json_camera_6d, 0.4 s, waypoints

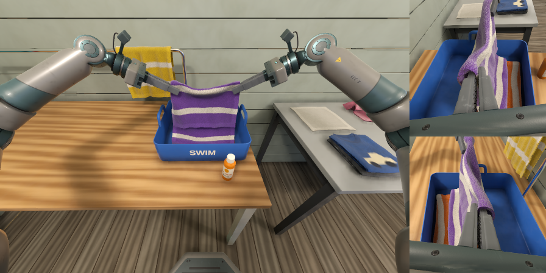R 120 -183 532, -82 27 50, 22 -66 72, 3. L -113 -179 531, 82 25 52, 26 65 -71, 5. Base. Head 0 42. Camera 493, 0 -74 -67
{"right": {"position": [0.120, -0.183, 0.532], "rotation": [-0.524, -0.705, -0.479, 0.222, -0.655, 0.722], "gripper": 0.003}, "left": {"position": [-0.113, -0.179, 0.531], "rotation": [0.518, -0.716, -0.468, 0.257, 0.652, -0.713], "gripper": 0.005}, "base": [0.000, 0.000, 0.000], "head": [-0.001, 0.734]}

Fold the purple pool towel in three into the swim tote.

{"right": {"position": [0.120, -0.186, 0.588], "rotation": [-0.551, -0.693, -0.465, 0.221, -0.658, 0.719], "gripper": 0.000}, "left": {"position": [-0.114, -0.183, 0.587], "rotation": [0.504, -0.722, -0.474, 0.265, 0.652, -0.711], "gripper": 0.004}, "base": [0.000, 0.000, 0.000], "head": [-0.001, 0.726]}
